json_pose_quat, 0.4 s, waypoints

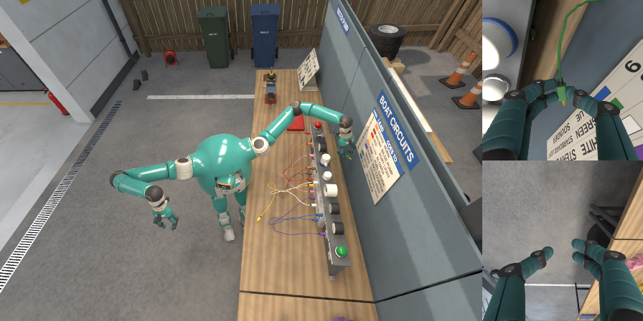R 341 -369 1155, 21 -9 -97, 33 94 -2, 28, tips 0 -23 145, 12 22 147, -12 22 147. L 255 709 1124, 29 17 -94, 1 98 18, 9, tips 0 12 144, 12 -15 145, -12 -12 146. Base. Camera 887 -97 2197, -60 15 -78, 32 95 -7
{"right": {"position": [0.341, -0.369, 1.155], "rotation": [0.110, 0.166, 0.980, -0.028], "gripper": 0.028, "thumb": [0.000, -0.023, 0.145], "index": [0.012, 0.022, 0.147], "middle": [-0.012, 0.022, 0.147]}, "left": {"position": [0.255, 0.709, 1.124], "rotation": [0.147, 0.017, 0.985, 0.087], "gripper": 0.009, "thumb": [0.000, 0.012, 0.144], "index": [0.012, -0.015, 0.145], "middle": [-0.012, -0.012, 0.146]}, "base": [0.000, 0.000, 0.000]}

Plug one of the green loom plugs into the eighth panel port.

{"right": {"thumb": [0.000, -0.022, 0.146], "middle": [-0.012, 0.023, 0.147]}, "left": {"position": [0.281, 0.692, 1.243], "rotation": [0.253, 0.058, 0.939, 0.226], "gripper": 0.000, "thumb": [0.000, -0.007, 0.135], "index": [0.012, -0.001, 0.140], "middle": [-0.012, 0.006, 0.137]}}
